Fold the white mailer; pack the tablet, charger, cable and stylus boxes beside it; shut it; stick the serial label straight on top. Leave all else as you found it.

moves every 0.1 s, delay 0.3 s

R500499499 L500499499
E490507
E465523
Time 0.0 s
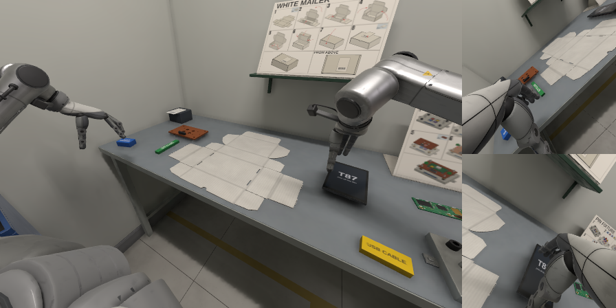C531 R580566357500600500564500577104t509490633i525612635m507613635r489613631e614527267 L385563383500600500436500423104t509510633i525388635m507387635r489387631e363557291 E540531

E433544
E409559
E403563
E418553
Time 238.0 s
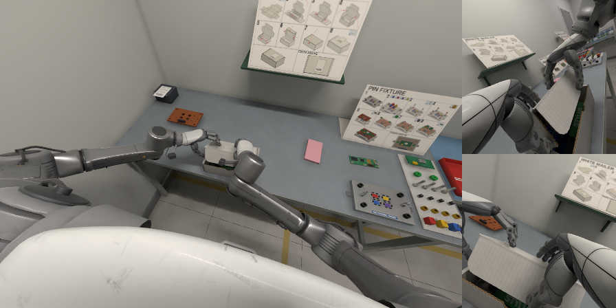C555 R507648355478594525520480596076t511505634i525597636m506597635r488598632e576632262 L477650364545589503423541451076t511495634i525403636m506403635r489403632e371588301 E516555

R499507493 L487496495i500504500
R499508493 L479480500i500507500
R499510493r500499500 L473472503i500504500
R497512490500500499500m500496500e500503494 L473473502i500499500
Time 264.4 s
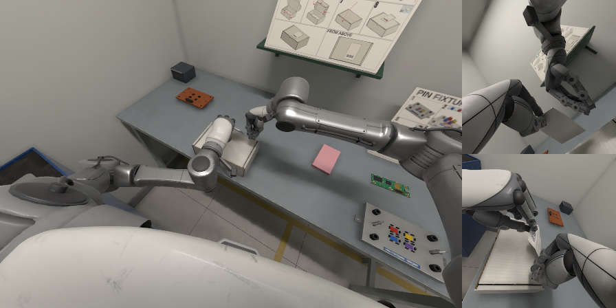C555 R523620358497598483440512579000t518545634i525556635m507554635r489556632e614570299 L500609361515560579470579446000t517456634i519446635m507451567r489454560e398611310 E516555

L495515496t500483493
L494517493t500483493
L494517490t500483493
L494516489t500483493e493502491
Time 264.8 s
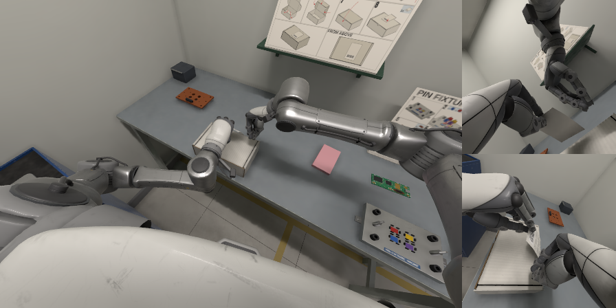C555 R523620358497598483440512579000t518545634i525556635m507554635r489556632e614570299 L499611361515560579470579446000t517456634i519446635m507451567r489454560e397611309 E516555

L494516488t500482493e494501492
L495517488t501482493e495502491
L495517489t501483493e496503490
L496518490t501482493e496503491
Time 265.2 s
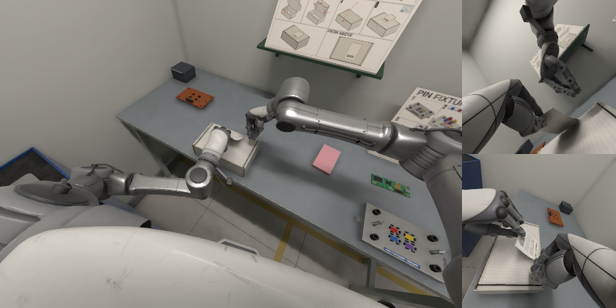C555 R523620358497599483440512579000t518545634i525556635m507554635r489556632e614570299 L496619357515560579470579446000t517457634i519446635m507451567r489454560e394613304 E516555

L497518491t501482493
L498511494t501482493
Lt501482493
Lt501482493
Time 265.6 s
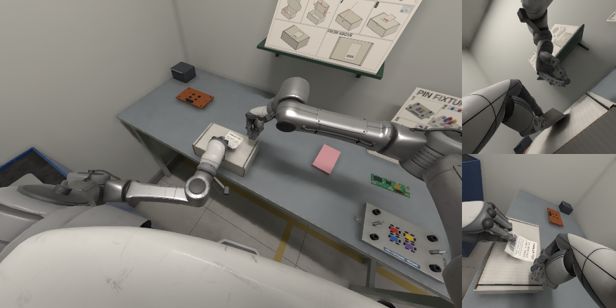C555 R523620358497599483440512579000t518545634i525556635m507554635r489556632e614570299 L494627353515560579470579446000t517457634i519446635m507451567r489454560e392614299 E516555

Lt501482493
L500499499t501483493
Lt501483493
Lt501482493
Lt501482493
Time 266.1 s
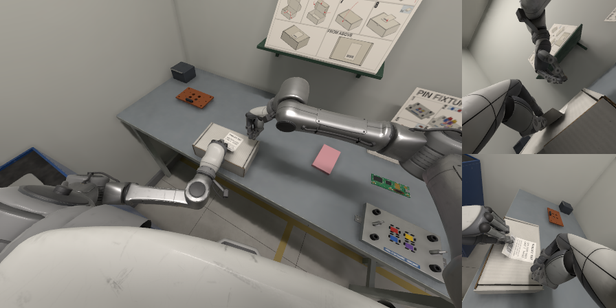C555 R523620358497599483440512579000t518545634i525556635m507554635r489556632e614570299 L494629352515560579470579446000t517457634i519446635m507451567r489454560e391615298 E516555

L501499499t501482493
Lt501483493
L501499498t501483493
Lt502482493
Lt502482493
Lt502483493
L500499499500498500500t502483493
L500499500500494500500t502483493
L500499500500493500500t502483493
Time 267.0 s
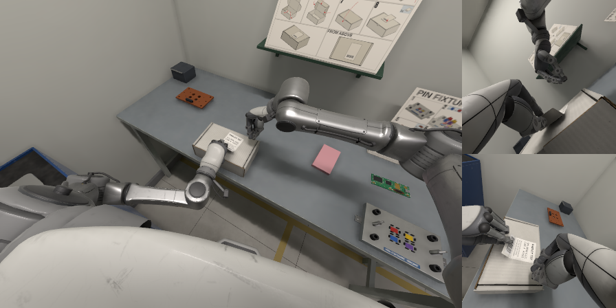C555 R523620358497599483440512579000t518545634i525556635m507554635r489556632e614570299 L494629352515560579470579446000t517457634i519446635m507451567r489454560e391615297 E516555

Lt502483493
Lt502483493
Lt502483493
Lt502483493
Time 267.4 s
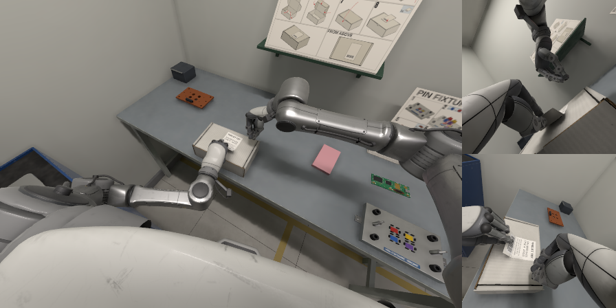C555 R523620358497599483440512579000t518545634i525556635m507554635r489556632e614570299 L494629352510560579474579444000t517457634i519446635m507451567r489454560e394618296 E516555

Lt502483493
hold
Le501495510
Le502486526
Le504479536
Lt503478491i503523489e507476537
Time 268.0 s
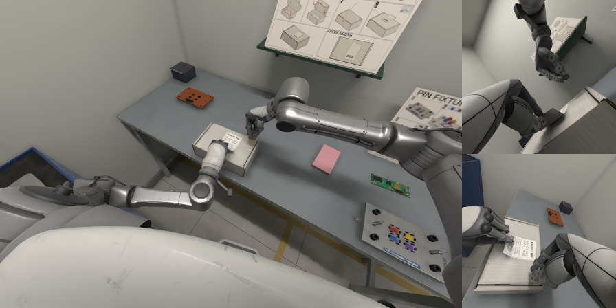C555 R523620358497599483440512579000t518545634i525556635m507554635r489556632e614570299 L493629352509560579475579444000t517457634i519446635m507451567r489454560e395618296 E516555

L501499499t504474489i504527486e509476536
Lt504470486i505530483e512476535
Lt505467483i507533480e513476533
Lt506463480i508537476e510483522
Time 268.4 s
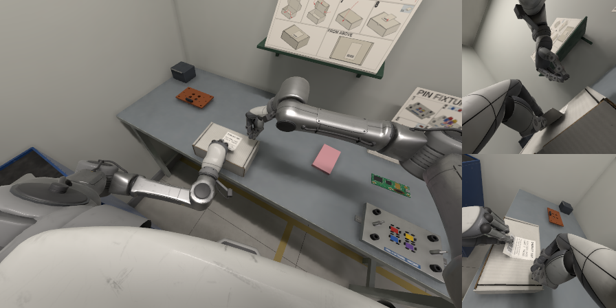C555 R523620358497599483440512579000t518545634i525556635m507554635r489556632e614570299 L493629352510559580475579444000t517457634i519446635m507451567r489454560e396610309 E516555

Lt506462478i509538474
L500499499t505467483i507533480
Lt504474488i505525486m500500499r500499499
Lt503482493i504518492
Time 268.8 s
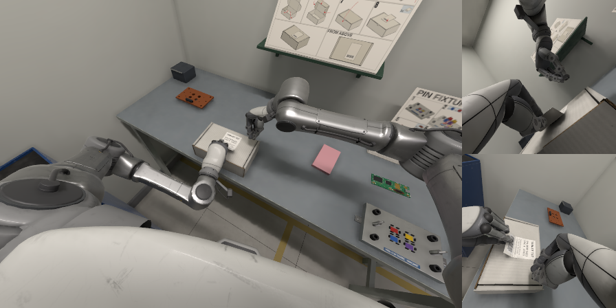C555 R523620358497598483440512579000t518545634i525556635m507554635r489556632e614570299 L493629352510560580475579444000t517456634i518447635m507451567r489454560e401601322 E516555

R499500500 Lt503483493i503518492
R491502506 Lr500500501
R481505512
R475507515
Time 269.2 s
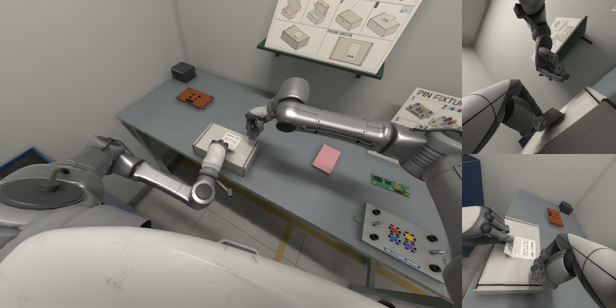C555 R523620358497599483440512579000t518545634i525556635m507554635r489556632e614570299 L493629352510560580475579444000t517456634i518446635m507451567r489453559e401601322 E516555

R475507516e473501516
R476506516 L501501498
R477508515 L501503498
R481514511 L500504498
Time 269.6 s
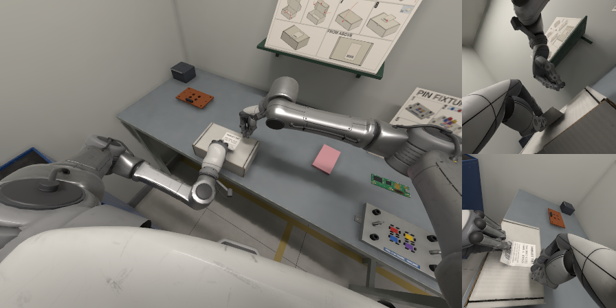C555 R514623364497598482440513579000t518545634i525556635m507554635r489556632e604571305 L493629352509560579475579444000t517456634i519445635m507451566r489453560e401601322 E516555

R488520507 L500504498
R495519502 Lm500500501r500501500
R499515499 L501501498t504479491i504524488
R501510499 Lt504475489i505528485
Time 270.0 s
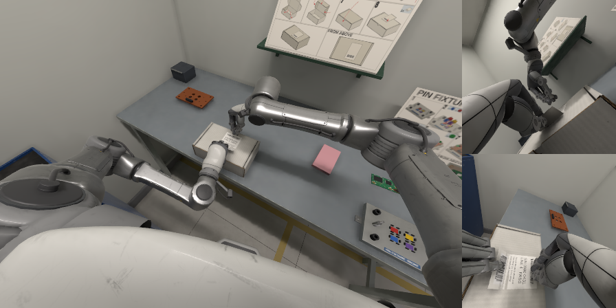C555 R505628370498598482440513579000t518545634i525556635m507554635r489556632e594575308 L493631352509560580475579444000t518456633i519445635m507451566r489453560e401602321 E516555

R502506499 Lt504471486i506531482
R501506496m500501501 Lt504477490i505524487
R500506494 Lt503479491i504522489
R498506490 Lt503479491
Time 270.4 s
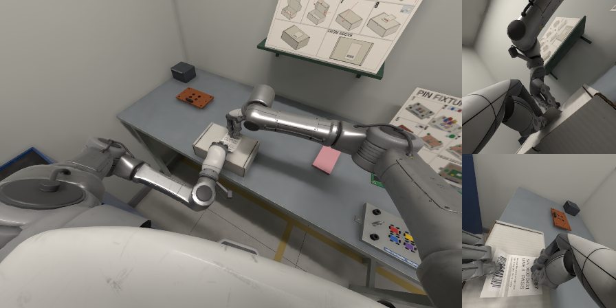C555 R504633371497599483440512579000t518544634i525555635m507552634r489555631e593577308 L493631352510560580475579444000t517456634i518446635m507451567r489454560e401602321 E516555

R497506487 Lt503483494i503518492
R496506486i500499500
R495505486 Li503519491
R495505486t500502499
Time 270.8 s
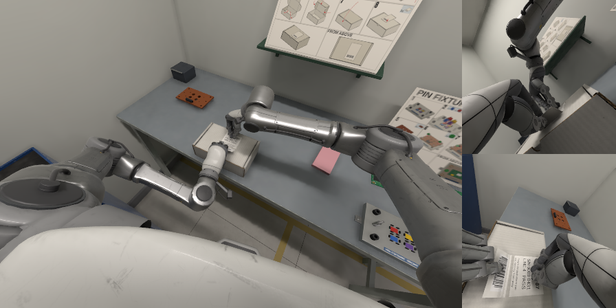C555 R503633370497599484440511579000t517544634i525554635m506552633r489554631e593578308 L493631352510560580475579444000t517456634i519446635m507451567r489454560e401602321 E516555

R495505487
R495505487
R495505486
R497505490
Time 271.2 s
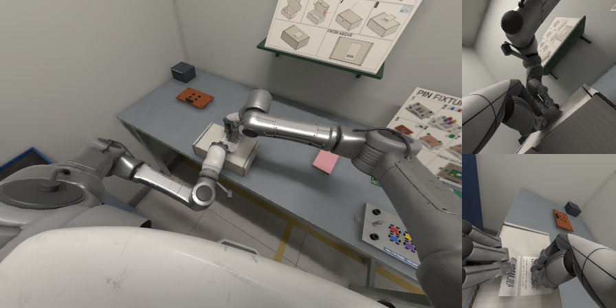C555 R501633366497599484440511579000t517544634i525554635m506552634r489554631e594579307 L493631352510560579475579444000t517456634i518446635m507451567r489454560e401602321 E516555

hold
hold
R500505495 L501498499t503486495i503515494
R499506494 L501496499t501495498i501506498
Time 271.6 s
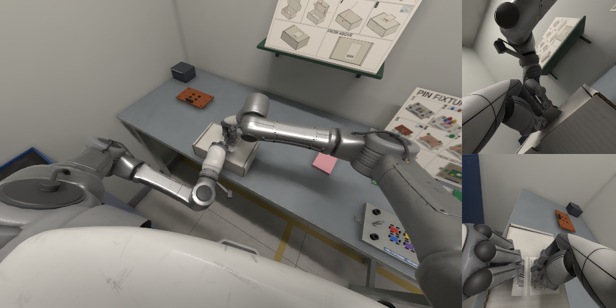C555 R499634362498599484440511579000t517543634i525554635m506552633r489554631e593580307 L493631352510560580475579444000t517457634i518446635m507451567r489454560e401602321 E516555

R499507494 L501496499t500501500i499500500
R499507494 L500495499i498499500
R499508493 L500495498i499499500
L499495498t500500499i499498500
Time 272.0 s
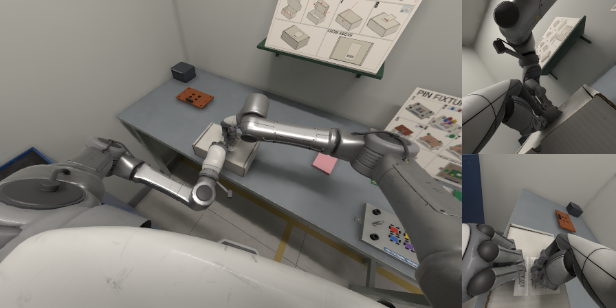C555 R499634362497599484440511579000t517543634i525553635m506552633r489554631e593581307 L493631352509560579475579444000t517457634i521445635m507451567r489454560e401602321 E516555

L498496496t500501499i499497499
Ri500501500 L497496494t500504499i499492500m500500502r500501503e500498502
Rr500502501 L497496492t499506499i498489501m500503505r500502506
L497496492t500505499i499491501m500504506r500503507
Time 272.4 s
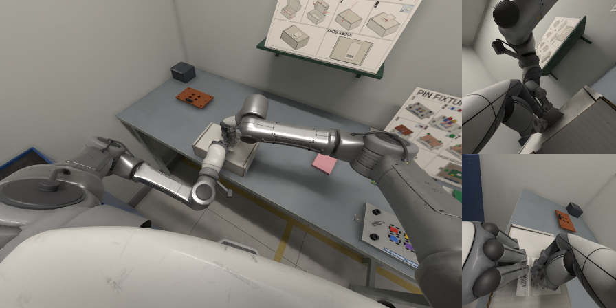C555 R498634361497599484440511579000t517543634i525553635m506551633r489554630e593581306 L493630352510560579474579444000t517461635i518444635m507451567r489454560e400601321 E516555

L497496492m500500505r500502507
Rt501503499 L497497492t500500499m500500504
L498497493m500501504r500500503
L498497493t500499499m500501504
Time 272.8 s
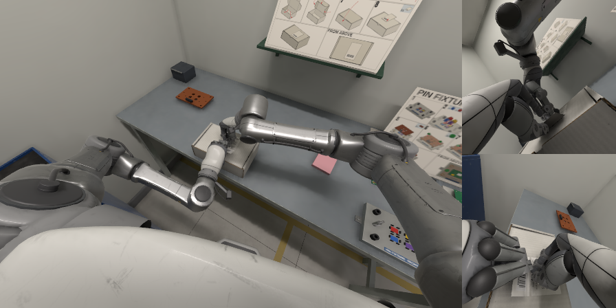C555 R498634360497599484440511579000t517543634i525553634m506551633r489553630e593581306 L493629350510560580475579444009t515470635i517434636m507454572r489456566e400601321 E516555

Rt501503499 L498497493t501498499
Ri501502501 L498497493
L499497493m500499501
Rt501502499 L499497492t501498499m500499501e497504493
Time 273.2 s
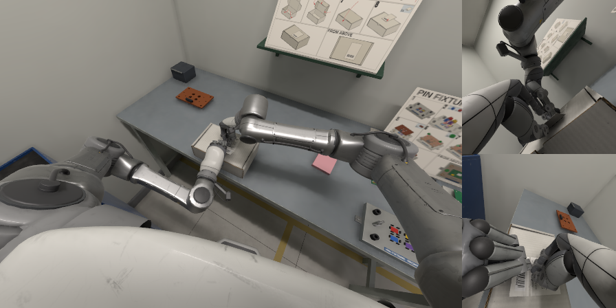C555 R498634360497599484440511579000t517542634i525553634m506551633r489552630e593581306 L492629349510559580475579444011t515470634i517432636m507455578r489457571e400601320 E516555

L499497494t500498500m500499501e495506490
L499499498e496505493
Lt500499501e498503496
L500500498
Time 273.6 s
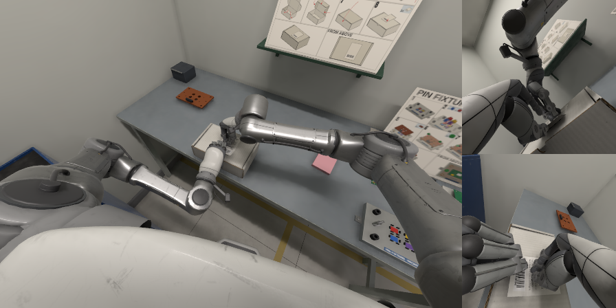C555 R498634361497599484440511579000t517542634i525553635m506551633r489553630e593581307 L491629347510560580475579444009t516468633i517432636m507454579r489457571e399603319 E516555

hold
hold
hold
hold
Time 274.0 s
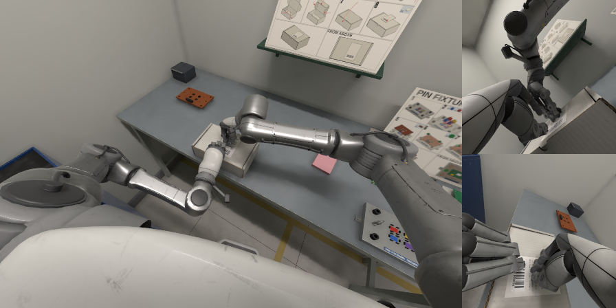C555 R498634361497599484440511579000t517542634i525552634m506551633r489553630e593581307 L491629347509560580475579444008t516467634i517432636m507453580r489457571e398604317 E516555

hold
L501499500
hold
L501500500
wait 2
R495506493499508500500 L491496488
R488505488499516500500 L481493478e481500483
R484504485500518500500 L474488480e473496478
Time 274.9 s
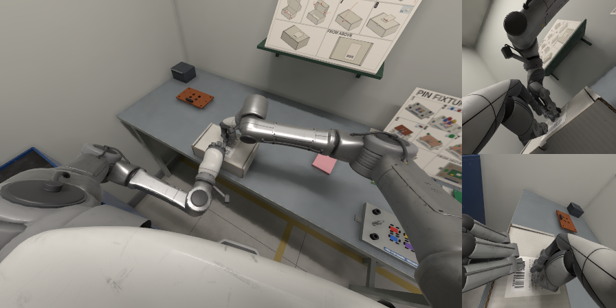C555 R498634361497599484440511579000t517542634i525552634m506551633r489553630e593581307 L491629347510560580475579444008t516467634i517432636m507453580r489457571e398604317 E516555

R486503486500519500500 L472483486
R488503487499519500500e485513498 L471482492
R492504488499518500500 L470483498
R495503487500518500500i500501500 L470485504
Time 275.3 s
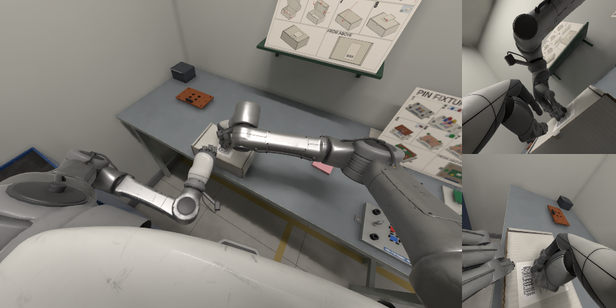C555 R493634357494599485459511590000t517542633i525553635m506551633r489554630e589586306 L482625340510560579475578443008t516467634i517432636m507453580r489457571e390604311 E516555

R498503485500518500500 L469486507e472461495
R507504487499512500500t500502499 L468487507e473458494
R515503492t500502499 L471488507e477460492
R518503502t500502500i500499500 L483492504e487475494
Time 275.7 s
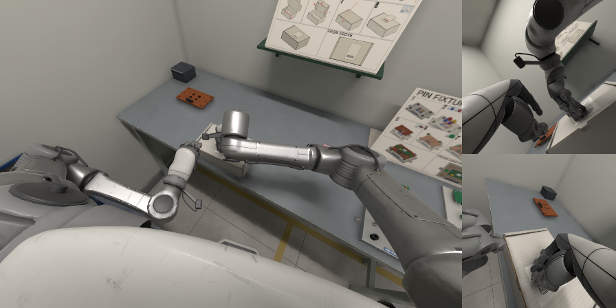C555 R490634352489599488488511599000t517543633i526555635m506552634r489554631e583593304 L467617340510560579475579444008t516467634i517432636m507453580r489457571e374587306 E516555

R517503513 Le496491499
R514503519
R513502520t501503499
R513502519i500501500 L500500500
